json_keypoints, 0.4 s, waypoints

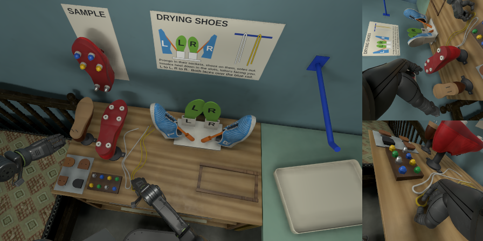R 369 90 766, -15 21 -97, 81 59 0, 7, tips 14 26 91, 15 54 92, 5 36 63, -8 34 56, -18 33 51. L 444 387 1091, 58 27 -77, -43 90 0, 81, tips 12 10 103, 18 -89 104, 3 -90 105, -11 -90 102, -23 -87 86. Base. Camera 151 -151 1953, 47 4 -88, 9 -100 1
{"right": {"points": [387.3, 64.4, 882.2, 358.4, 81.7, 766.3, 379.9, 97.4, 766.3], "thumb": [14.4, 25.9, 90.7], "index": [15.0, 53.8, 91.7], "middle": [4.8, 36.3, 62.7], "ring": [-8.4, 33.9, 55.9], "little": [-18.2, 32.6, 50.6]}, "left": {"points": [374.0, 353.8, 1183.3, 422.1, 432.2, 1091.4, 465.3, 341.3, 1091.5], "thumb": [12.2, 10.4, 102.9], "index": [17.8, -89.0, 104.3], "middle": [3.3, -89.5, 105.1], "ring": [-10.6, -90.3, 102.4], "little": [-23.2, -87.5, 85.6]}, "base": [0.0, 0.0, 0.000]}

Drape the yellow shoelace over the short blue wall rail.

{"right": {"points": [385.7, 66.8, 870.1, 356.5, 83.9, 754.1, 378.1, 99.7, 754.1], "thumb": [14.3, 25.8, 90.7], "index": [14.7, 54.0, 91.7], "middle": [4.8, 36.2, 62.7], "ring": [-8.5, 34.0, 55.7], "little": [-17.9, 33.1, 50.4]}, "left": {"points": [373.9, 353.3, 1183.4, 422.1, 431.8, 1091.5, 465.2, 340.9, 1091.6], "index": [17.9, -88.4, 104.2], "middle": [3.3, -89.7, 105.1], "ring": [-10.5, -90.3, 102.4]}, "base": [0.0, -0.1, 0.000]}
